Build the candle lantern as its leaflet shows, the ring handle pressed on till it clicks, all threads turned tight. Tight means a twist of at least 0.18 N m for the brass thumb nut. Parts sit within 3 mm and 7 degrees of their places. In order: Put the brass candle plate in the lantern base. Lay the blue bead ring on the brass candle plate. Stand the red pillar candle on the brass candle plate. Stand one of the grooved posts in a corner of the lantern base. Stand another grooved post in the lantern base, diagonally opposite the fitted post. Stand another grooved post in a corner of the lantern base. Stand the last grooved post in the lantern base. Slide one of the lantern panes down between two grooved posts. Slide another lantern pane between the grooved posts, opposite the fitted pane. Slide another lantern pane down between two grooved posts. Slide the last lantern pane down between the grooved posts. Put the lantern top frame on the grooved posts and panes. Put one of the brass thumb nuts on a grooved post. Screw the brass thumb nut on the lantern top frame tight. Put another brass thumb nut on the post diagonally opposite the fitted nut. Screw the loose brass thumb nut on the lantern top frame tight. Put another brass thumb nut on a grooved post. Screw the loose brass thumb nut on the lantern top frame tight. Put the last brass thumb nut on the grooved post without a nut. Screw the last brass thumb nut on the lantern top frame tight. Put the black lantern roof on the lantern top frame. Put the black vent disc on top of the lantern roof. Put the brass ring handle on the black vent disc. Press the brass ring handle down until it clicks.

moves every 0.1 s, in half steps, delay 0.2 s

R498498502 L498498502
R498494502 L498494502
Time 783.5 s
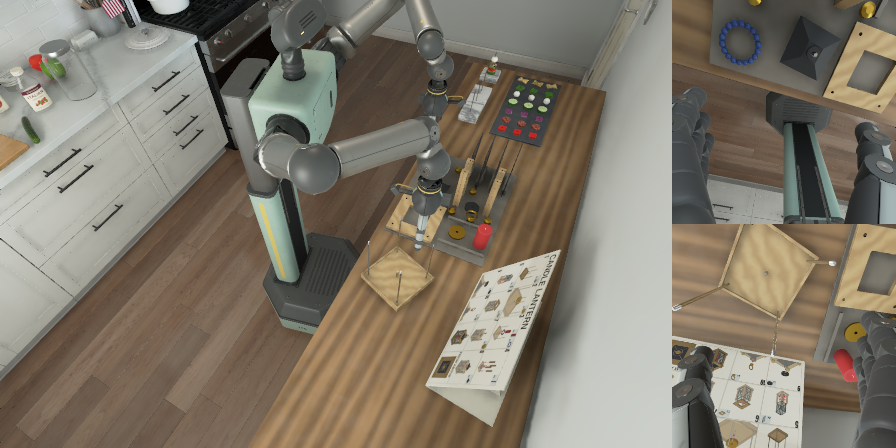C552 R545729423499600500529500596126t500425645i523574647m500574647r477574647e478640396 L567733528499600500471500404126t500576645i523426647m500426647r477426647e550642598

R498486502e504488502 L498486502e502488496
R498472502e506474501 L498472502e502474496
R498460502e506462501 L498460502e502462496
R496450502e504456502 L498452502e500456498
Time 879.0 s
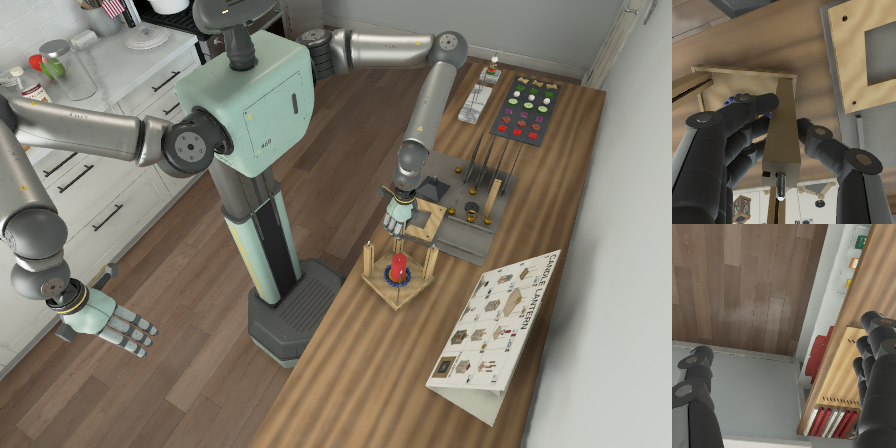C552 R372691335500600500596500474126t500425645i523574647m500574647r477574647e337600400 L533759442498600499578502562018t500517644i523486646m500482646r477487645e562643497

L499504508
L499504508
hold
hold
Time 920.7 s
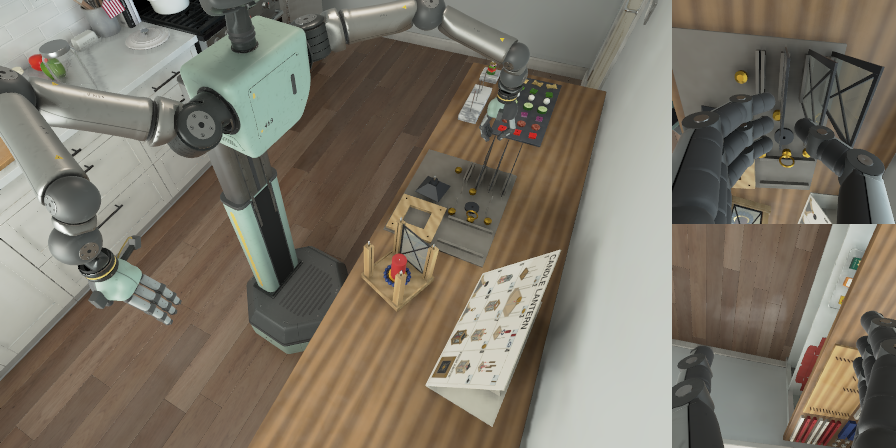C552 R381690351500600500598500481126t500425645i523574647m500574647r477574647e341600412 L623741526500600500588500452018t500519645i523483646m500483647r477483647e558644552

hold
L496498502
hold
hold
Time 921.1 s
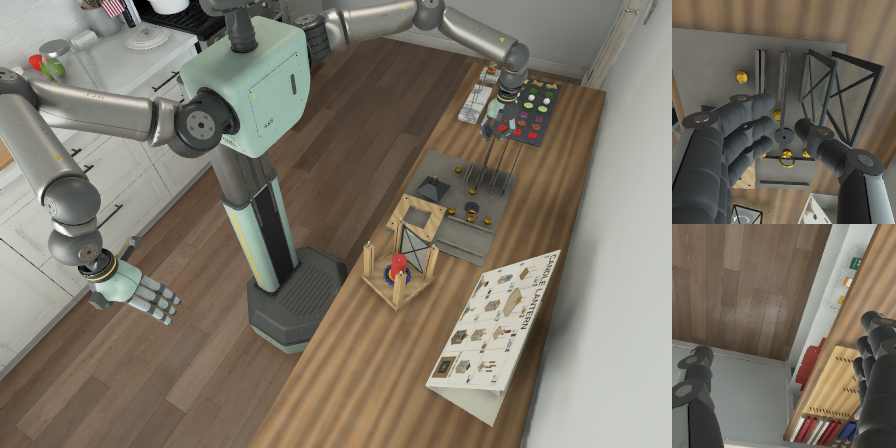C552 R381691350500600500598500481126t500425645i523574647m500574647r477574647e341600412 L623741526500600500587500452018t500519645i523483646m500483647r477483647e558644553

hold
L500516504
L501532508500502500500
L501546508e505536488
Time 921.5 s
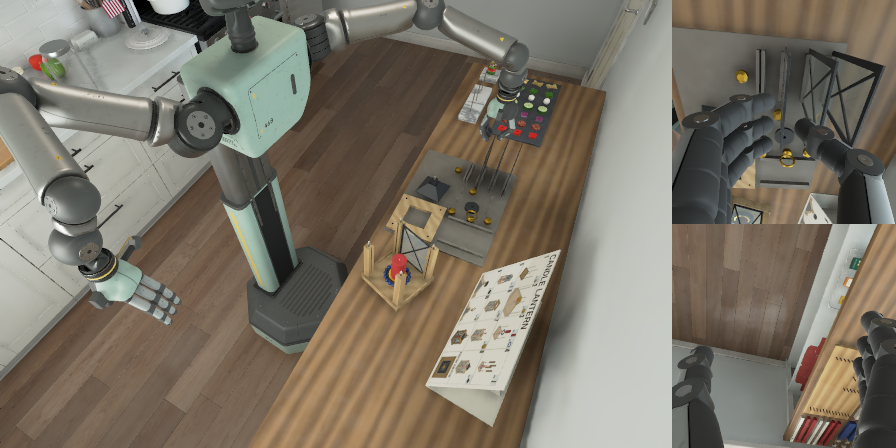C552 R381691350500600500598500481126t500425645i523574647m500574647r477574647e341600412 L623741526500600500588500452018t500519645i523483646m500483647r477483647e558643553

L501548506e503542488
L499544506e501532488
L500528502
L498512502
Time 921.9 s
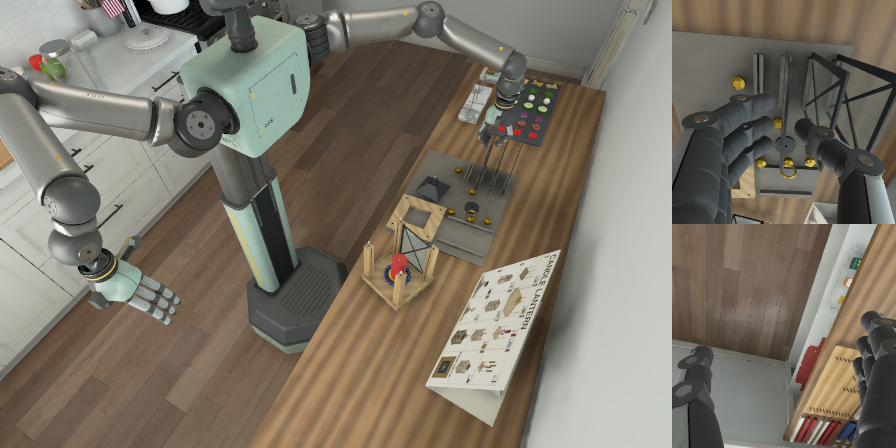C552 R381691350500600500598500481126t500425645i523574647m500574647r477574647e341600412 L623750527500600500587500451018t500519645i523483646m500483647r477483647e558650551

hold
hold
Lt500499500i500501500m500502500r500502500
Lt500496500i500505500m500505500r500505500
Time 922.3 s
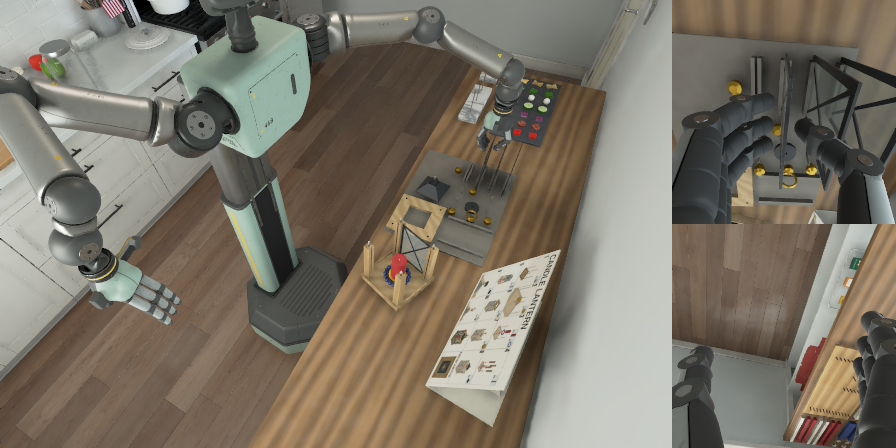C552 R381691350500600500598500481126t500425645i523574647m500574647r477574647e341600412 L624754527500600500587500451018t500519645i523483646m500483647r477483647e559652550

hold
Lt500496500i500505500m500505500r500505500
Lt500496500i500505500m500505500r500505500
Lt500496500i500505500m500505500r500505500
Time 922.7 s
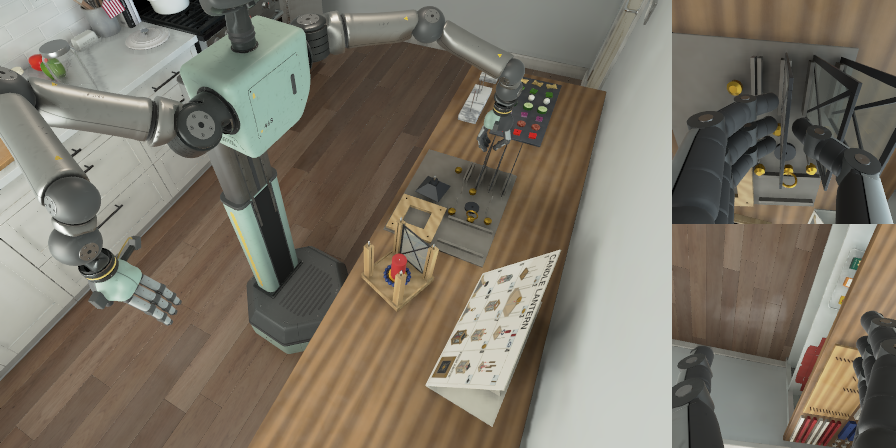C552 R381691350500600500598500481126t500425645i523574647m500574647r477574647e341600412 L624754527500600500587500451010t500516645i523487646m500487647r477488647e559652550

Lt500496500i500505500m500505500r500505500
Lt500496500i500505500m500505500r500505500
Lt500496500i500505500m500504500r500504500
Lt500497499i500502499m500502499r500502499
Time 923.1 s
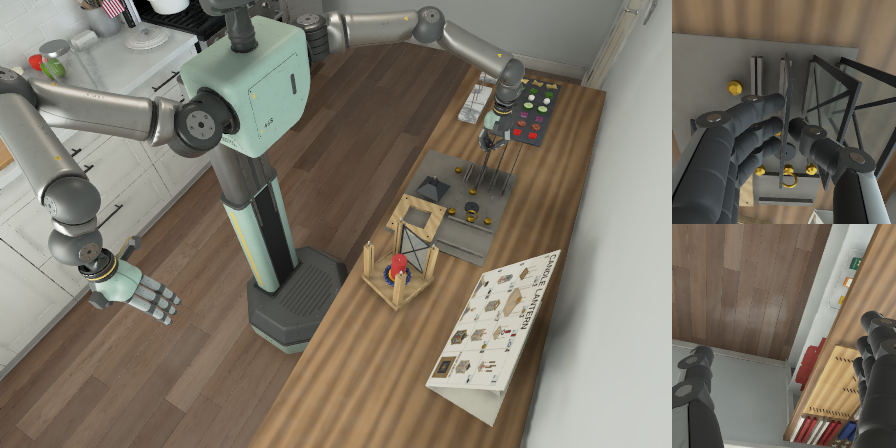C552 R381691350500600500598500481126t500425645i523574647m500574647r477574647e341600412 L624754527500600500587500451002t500512645i523492647m500492647r477492647e559652550

Lt500487494i500506497m500506497r500507497
L498500502t500478488i500510494m500511494r500511494
Lt500476486i500512494m500513494r500513494
Lt500476486i500513494m500513494r500514493
hold
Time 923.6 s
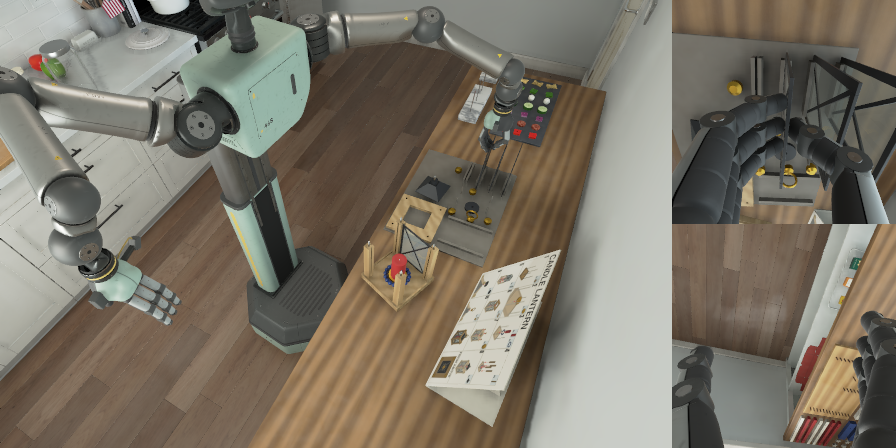C552 R381691350500600500598500481126t500425645i523574647m500574647r477574647e341600412 L624754527500600500587500451000t500510644i523494646m500494646r477494647e559652550

Lt500477487
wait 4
L500498500
hold
hold
hold
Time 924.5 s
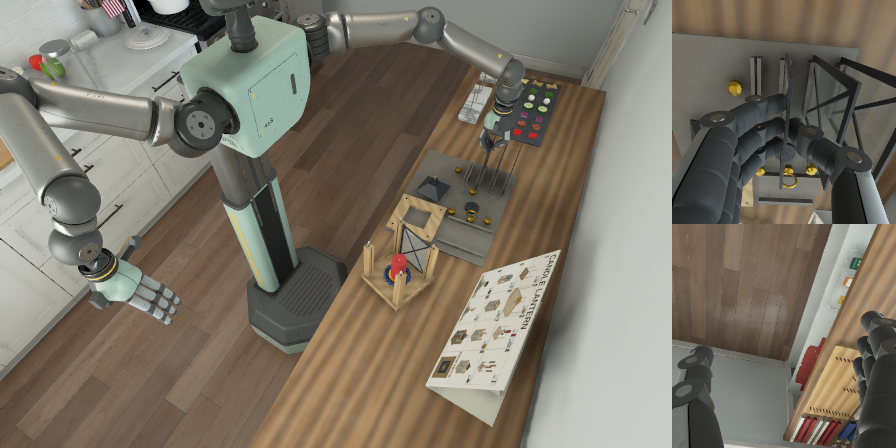C552 R381691350500600500598500481126t500425645i523574647m500574647r477574647e341600412 L624754527500600500587500451000t500510644i523495646m500495646r477495646e559652550

L498480502
L498462502
L496444500
L490436495
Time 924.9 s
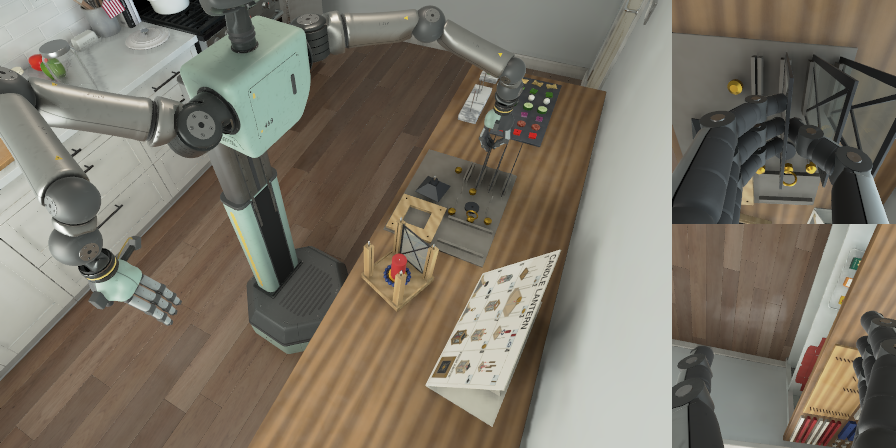C552 R381691350500600500598500481126t500425645i523574647m500574647r477574647e341600412 L624752527500600500587500451000t500510644i523495646m500495646r477495646e559652550

L484432482500502500500
L475436471500504500500
L467442454500504500500
L456448439502506502500
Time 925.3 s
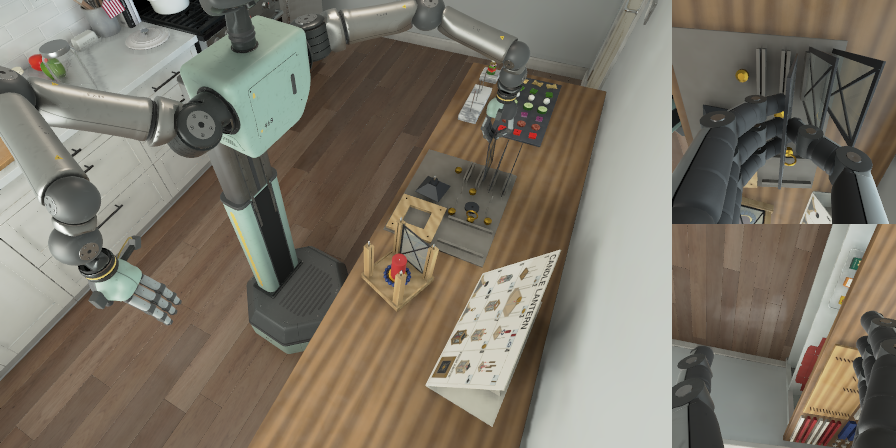C552 R381691351500600500598500481126t500425645i523574647m500574647r477574647e341600412 L622739524500600500587500450000t500509644i523494646m500494646r477495646e558644554

L449458428502506502500
L442464419502508502500
L438470417502508502500e499468468
L441470415500508502500e498462462
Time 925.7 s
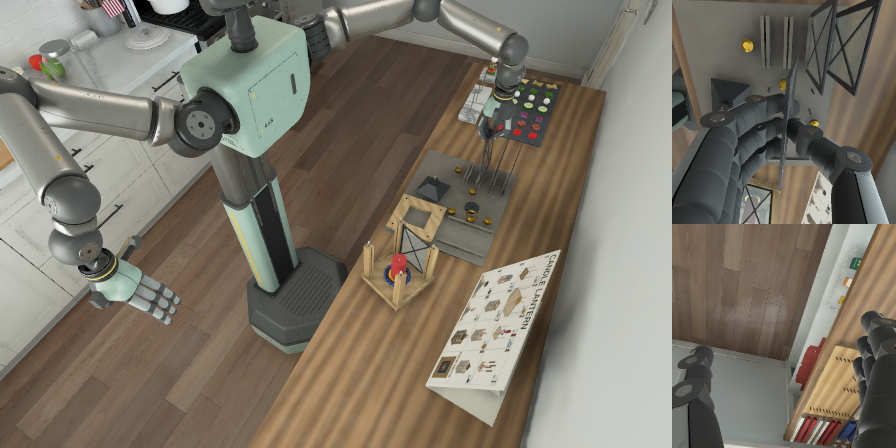C552 R381691350500600500598500481126t500425645i523574647m500574647r477574647e341600412 L611728508500600502584501446000t500509644i523494646m500494646r477495646e557637553

L441470415500508502500e497462455
L440472417502508502500e495466449
L438472417502508502500
L439470415500508502500e494472443
